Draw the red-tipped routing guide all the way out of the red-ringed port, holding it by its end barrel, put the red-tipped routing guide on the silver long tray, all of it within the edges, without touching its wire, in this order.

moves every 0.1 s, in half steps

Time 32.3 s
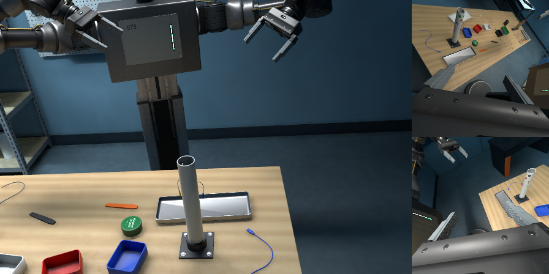C531 R427575520581557489479511403110e316564516 L535591519429562465438470572110e598576599

L500500500500500500497
L494504493498498501500
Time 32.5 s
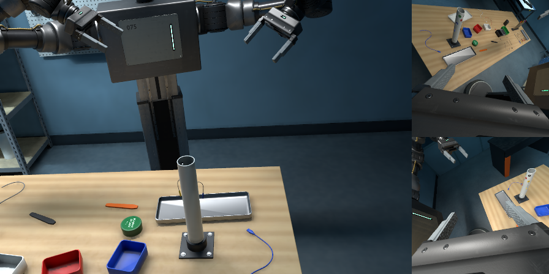C531 R427575520581557489479511403110e316564516 L535592519429562465438470572107e598576599

L488512485496494501489
L473528468492490500500
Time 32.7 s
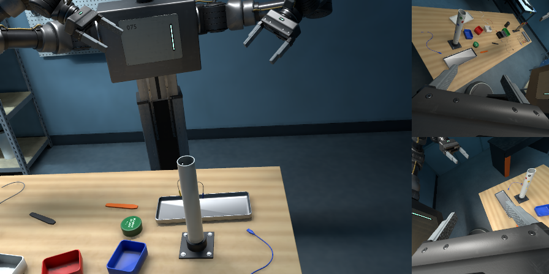C531 R427575520581557489479511403110e316564516 L533593516430561462436471571098e599576599

L460542451485484500491
L451552439482480501500
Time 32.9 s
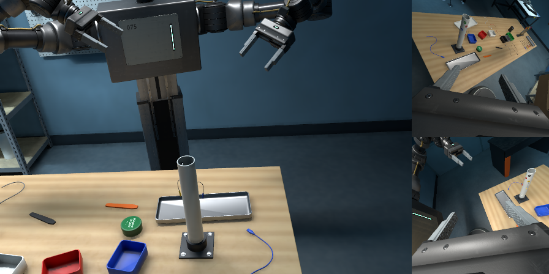C531 R427575520581557489479511403110e316564516 L528598510433559454431475568089e598578597

L445556434482478501490
L443556432482478501500
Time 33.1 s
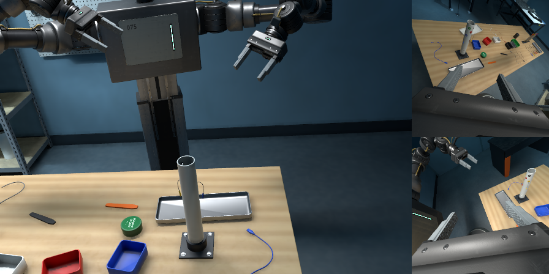C531 R427575520581557489479511403110e316564516 L523605503437556446426479564079e598581594

L445556432480478501491
L445556434480478501500
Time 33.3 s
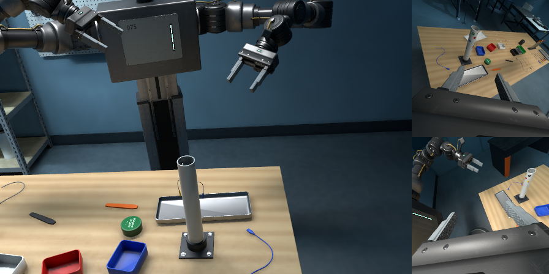C531 R427575520581557489479511403110e316564516 L517611496442551437421484560070e597585588

L445556434480476501490
L445556434480476501500e474548432
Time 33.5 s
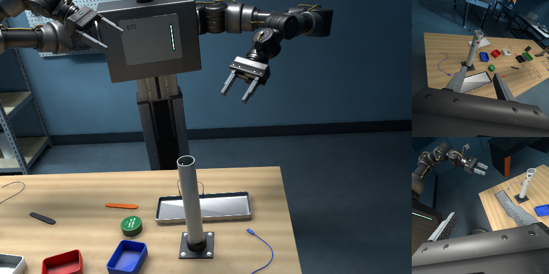C531 R427575520581557489479511403110e316564516 L511617488447546429417487554060e595590581

L447556433480478501491
L448556435479478499500
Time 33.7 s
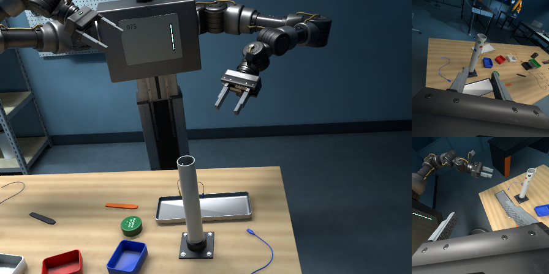C531 R427575520581557489479511403110e316564516 L505622481453541422413491548051e591595574

L446558436480476501490
L445556434480476501500
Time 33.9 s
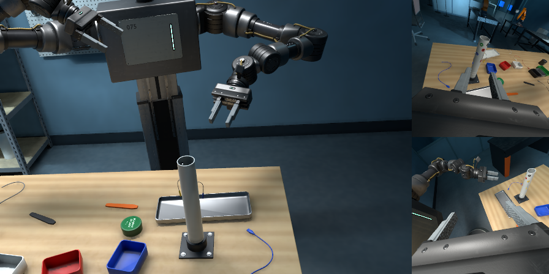C531 R427575520581557489479511403110e316564516 L499629474460535415409494541041e586604566

L448554435480478501491
L446554436479478499500e420612455
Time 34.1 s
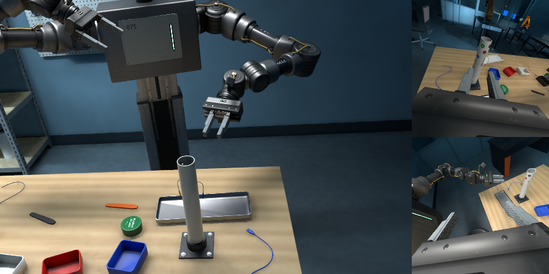C531 R427575520581557489479511403110e316564516 L494634467466528410406496534032e579616561

L448556435479476499493e406612459
L451554441482478501500
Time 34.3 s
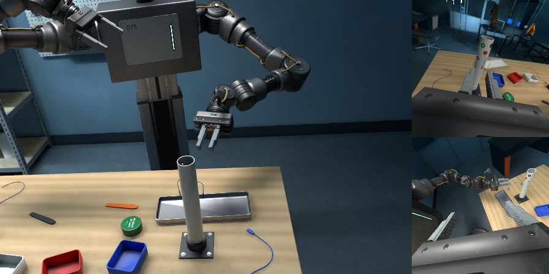C531 R427575520581557489479511403110e316564516 L488640460474522406404498527025e570627556

L457548447484480500497
L467536461487484499500
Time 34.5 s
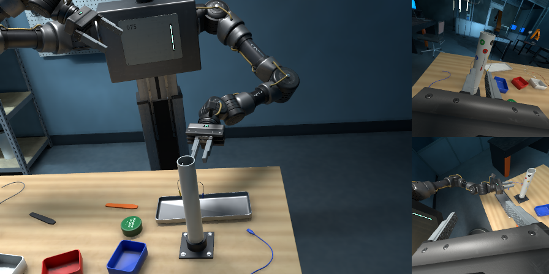C531 R427575520581557489479511403110e316564516 L484645455480517404402499520022e560636553

L477524475490488501500
L488512487
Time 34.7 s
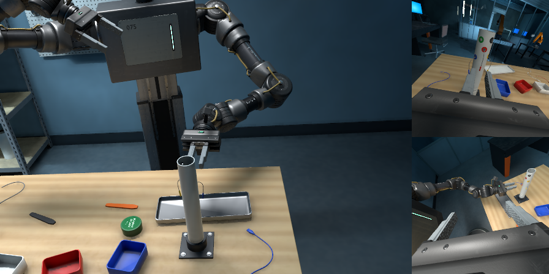C531 R427575520581557489479511403110e316564516 L482647452483515403401500517022e553640551

L495506495
hold
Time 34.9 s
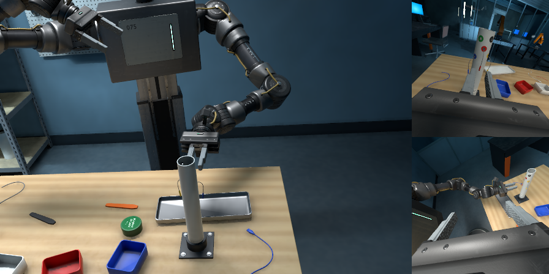C531 R427575520581557489479511403110e316564516 L482647452483514402401500517022e552641550

hold
L499500498
L498506492
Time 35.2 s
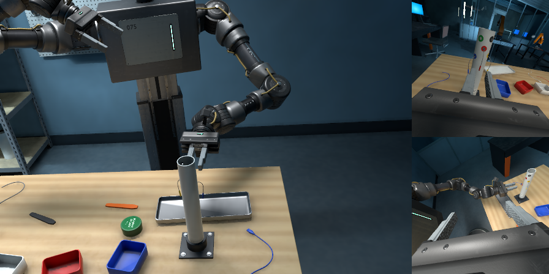C531 R427575520581557489479511403110e316564516 L482648452484514402401500517022e552641550

L498510484
L496518476
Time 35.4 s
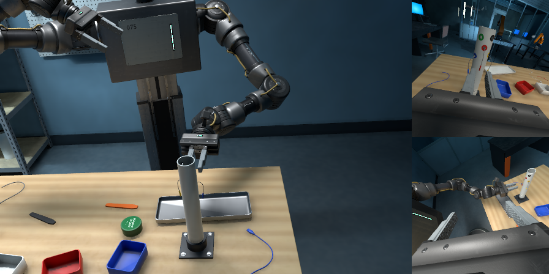C531 R427575520581557489479511403110e316564516 L481649450484514402401500517022e551641550

L496522468
L495520466
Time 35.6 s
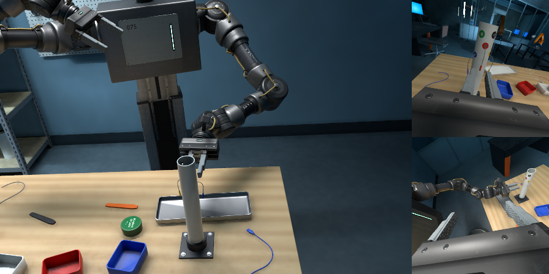C531 R427575520581557489479511403110e316564516 L481651447484514402401500517022e549641549

L494512469
L495508474
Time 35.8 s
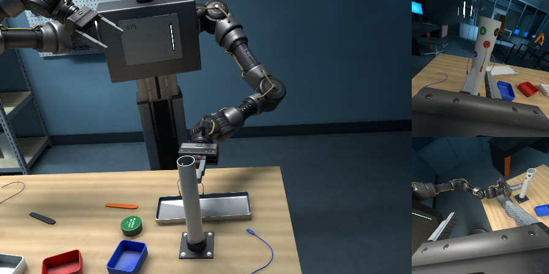C531 R427575520581557489479511403110e316564516 L480653443483514402401500517022e547641547

L496504478
L498502484
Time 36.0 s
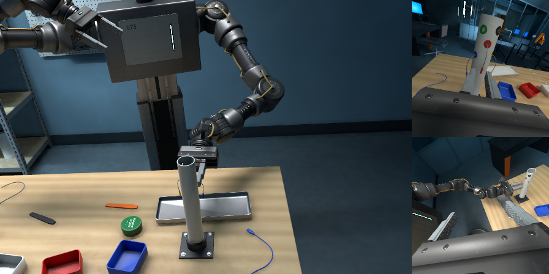C531 R427575520581557489479511403110e316564516 L480653441483514402401500517022e545641546

L499500490
hold
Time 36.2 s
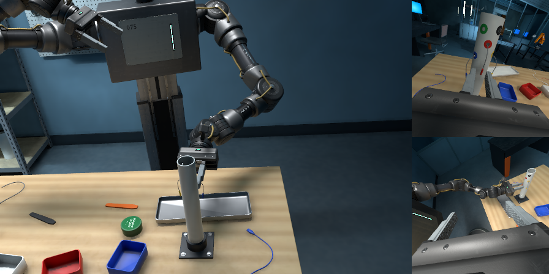C531 R427575520581557489479511403110e316564516 L480653440484514402401500517022e545641545

hold
L500500500499500498478
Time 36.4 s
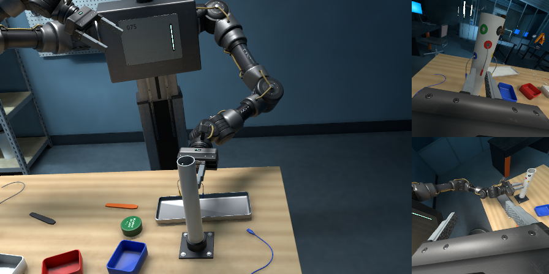C531 R427575520581557489479511403110e316564516 L480653440484514402401500517022e544641545

L500500500
hold
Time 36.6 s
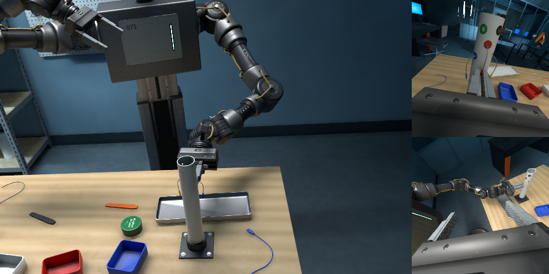C531 R427575520581557489479511403110e316564516 L480653440484514402401501517003e544641545

hold
hold
hold
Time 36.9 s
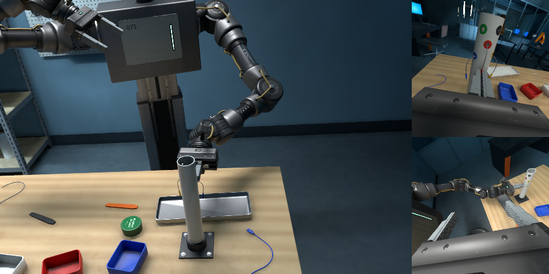C531 R427575520581557489479511403110e316564516 L480653440484514402401501517002e544641545

Le504488491
L498500501e510464477
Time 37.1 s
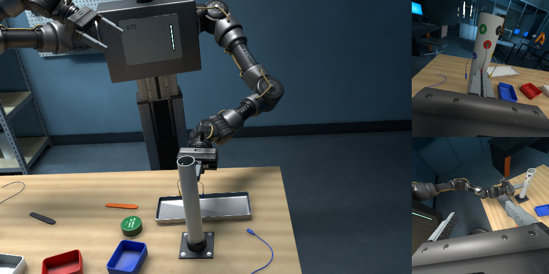C531 R427575520581557489479511403110e316564516 L480653440484514402401500517002e545640545

Le514446467
Le512438466
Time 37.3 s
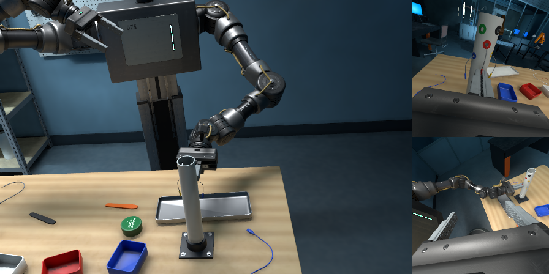C531 R427575520581557489479511403110e316564516 L479653440484514402401500517002e546634541

L502500499e508438467
Le501436465
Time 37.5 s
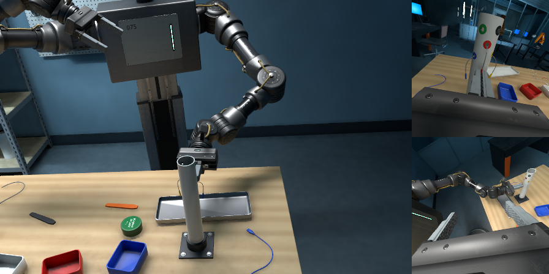C531 R427575520581557489479511403110e316564516 L480653440484514402401500517002e547628538

Le495438466
Le491438467
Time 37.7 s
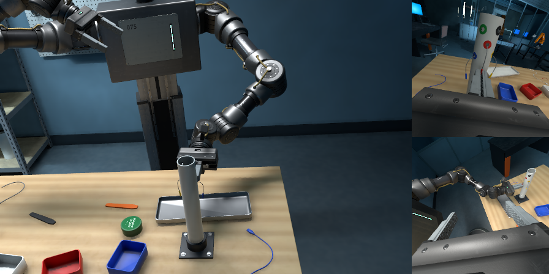C531 R427575520581557489479511403110e316564516 L480653440484514402401500517002e547621534

Le487438468
Le484438471
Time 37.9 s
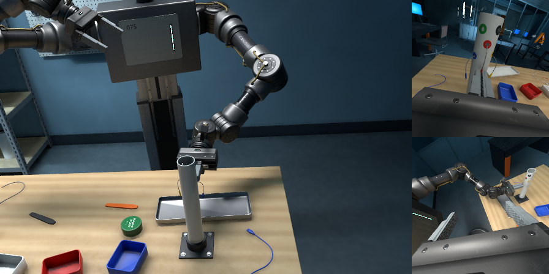C531 R427575520581557489479511403110e316564516 L480653440483514402401500517002e546614531

Le478438471
Le474438474
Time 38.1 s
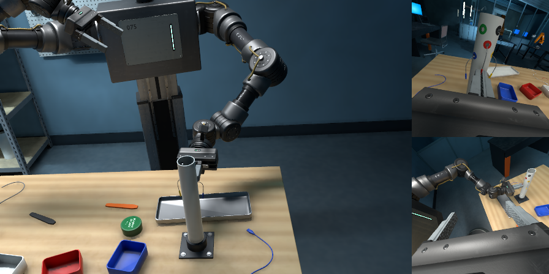C531 R427575520581557489479511403110e316564516 L480653440483514402401500517002e543608528

Le468440473
L501498504504498501500
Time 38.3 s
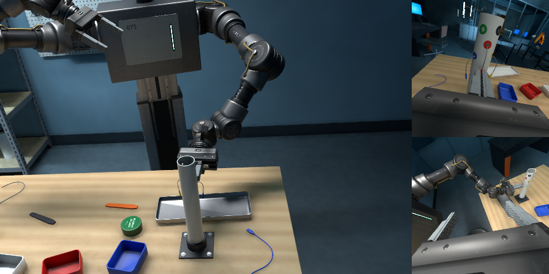C531 R427575520581557489479511403110e316564516 L480653440483514402401500517002e540601525

L501494510510498499500
L503486520518498497500
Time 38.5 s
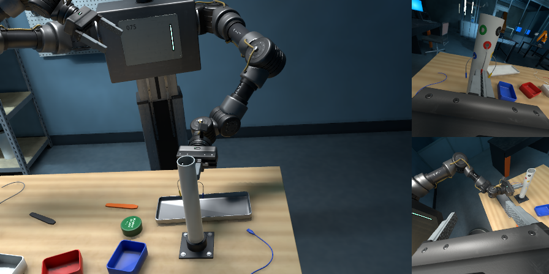C531 R427575520581557489479511403110e316564516 L480653441485519403401500516002e541599525

L502478531526498495500
L501474537532496496500
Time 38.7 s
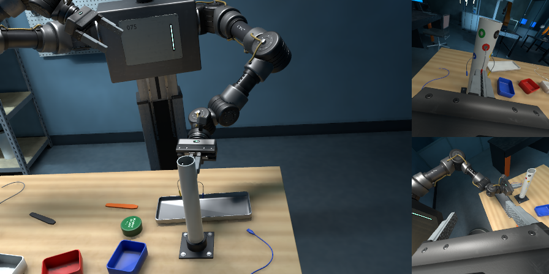C531 R427575520581557489479511403110e316564516 L480650444486528405401500515002e545595526

L500472537534498495500
L500470539532498496500e521480511
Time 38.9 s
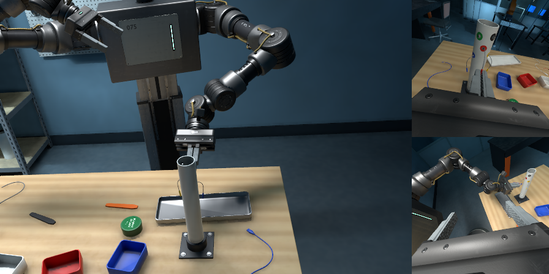C531 R427575520581557489479511403110e316564516 L480647449487540409401500514003e550593528

L503470543532496496500e495458497
L505468548534496495500e480442489
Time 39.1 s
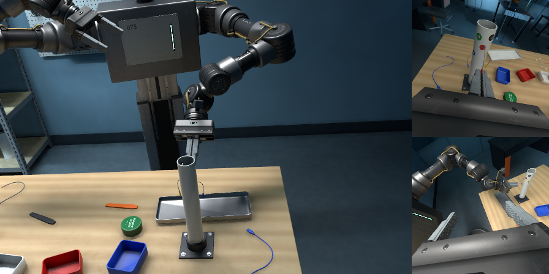C531 R427575520581557489479511403110e316564516 L480643453488550414401499513003e551589528

L505464557536496497500
L504460563536496497500
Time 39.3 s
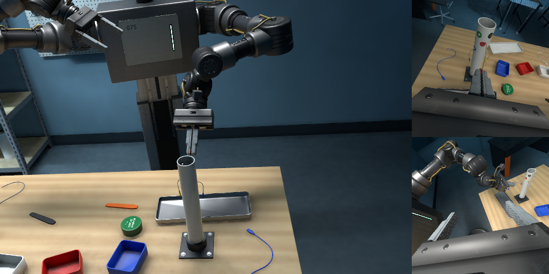C531 R427575520581557489479511403110e316564516 L480639460489560421401498512003e549583527

L504458569534496497500
L503460574532496498500e480406503
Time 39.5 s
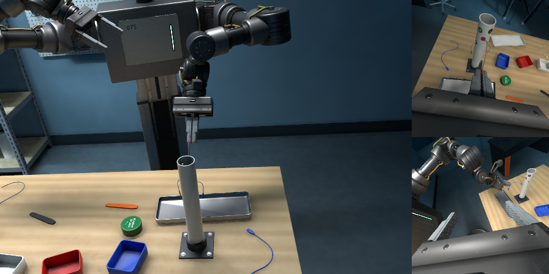C531 R427575520581557489479511403110e316564516 L481635468490569428401497511003e547575527

L504460576533498500500e481388513
L504458576533498500500e484384525
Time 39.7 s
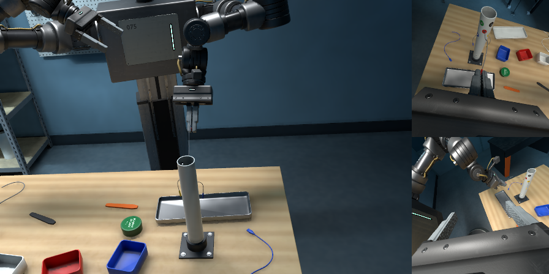C531 R427575520581557489479511403110e316564516 L481630475491577436401496509003e545564528

L502456578535498499500e485392531
L501458574533498500500e492416531
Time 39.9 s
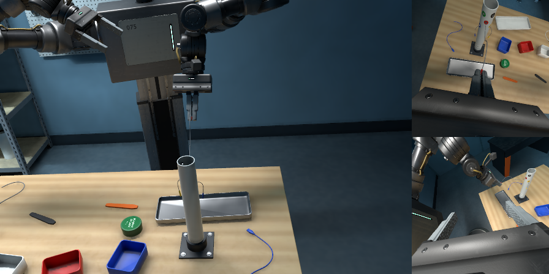C531 R427575520581557489479511403110e316564516 L482625484492584446400496508003e544552532

L501462568529498501500e494430531
L502470555525500500500e496440530
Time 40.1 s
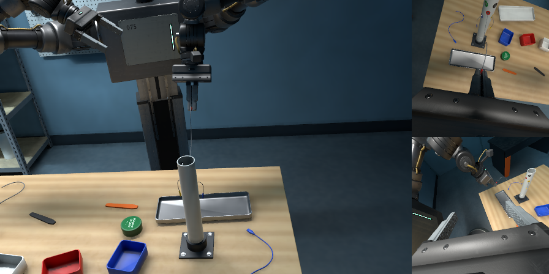C531 R427575520581557489479511403110e316564516 L482621490492588454400495507003e544545535

L502478539518500499500e495458522
L498488523513500501500
